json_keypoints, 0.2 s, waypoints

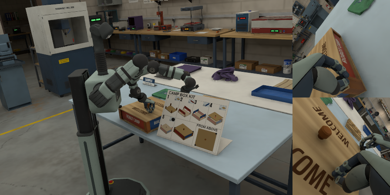R 316 74 904, 0 0 -100, 82 57 0, 0, tips 9 34 101, 19 38 104, 4 42 104, -9 35 51. L 530 159 907, 0 0 -100, 80 -60 0, 1, tips 9 -32 102, 18 -40 101, 7 -51 105, -9 -36 47. Base. Camera 480 -1580 1613, -10 93 -34, 99 7 -10
{"right": {"points": [316.2, 74.0, 1024.4, 308.3, 68.6, 904.4, 324.7, 80.0, 904.4], "thumb": [8.9, 34.0, 101.0], "index": [18.9, 37.5, 104.0], "middle": [3.9, 41.6, 103.9], "ring": [-8.6, 35.0, 50.6]}, "left": {"points": [529.8, 158.5, 1027.0, 538.5, 152.5, 907.0, 521.5, 165.3, 907.0], "thumb": [9.5, -31.9, 102.5], "index": [18.4, -40.5, 101.3], "middle": [7.0, -51.1, 104.8], "ring": [-8.7, -35.8, 47.2]}, "base": [0.0, 0.0, 0.000]}

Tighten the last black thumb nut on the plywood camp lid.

{"right": {"points": [316.7, 73.9, 1022.6, 308.7, 68.3, 902.6, 325.2, 79.8, 902.7], "thumb": [8.0, 36.7, 100.5], "index": [20.5, 38.9, 104.6], "middle": [3.9, 44.5, 105.8], "ring": [-8.6, 35.0, 50.1]}, "left": {"points": [527.9, 158.5, 1026.9, 536.0, 152.6, 906.9, 519.8, 164.9, 906.9], "thumb": [10.6, -49.8, 95.3], "index": [18.4, -39.1, 101.2], "middle": [5.0, -37.1, 98.8], "ring": [-8.7, -34.9, 47.8]}}
